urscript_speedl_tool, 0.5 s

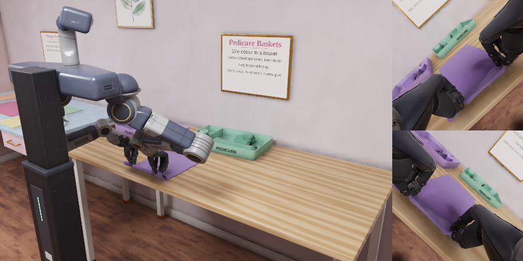R -198 699 1499, 1 100 8, 47 -8 88, 0, tips 15 37 125, 25 50 126, 5 52 126, -13 47 122, -28 49 109. L -322 696 1592, 6 100 3, -74 7 -67, 0, tips 15 -36 125, 22 -50 125, 3 -49 126, -13 -47 122, -27 -49 109. Base. Camera 751, -1 32 95, 100 2 0

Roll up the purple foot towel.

speedl(in_tool([-0.002, 0.013, -0.005, 0.12, 0.02, 0.01]), a=5) # right
rq_move(255) # right
set_thumb([0.000, 0.000, 0.000]) # right
set_index([0.000, 0.000, 0.000]) # right
set_middle([0.000, 0.000, 0.000]) # right
set_ring([0.000, 0.000, 0.000]) # right
set_little([0.000, 0.000, 0.000]) # right
speedl(in_tool([-0.003, -0.013, -0.003, -0.11, 0.02, 0.00]), a=5) # left
rq_move(254) # left
set_thumb([0.000, 0.000, 0.000]) # left
set_index([0.000, 0.000, 0.000]) # left
set_middle([0.000, 0.000, 0.000]) # left
set_ring([0.000, 0.000, 0.000]) # left
set_little([0.000, 0.000, 0.000]) # left
set_base([0.000, 0.000, 0.000])
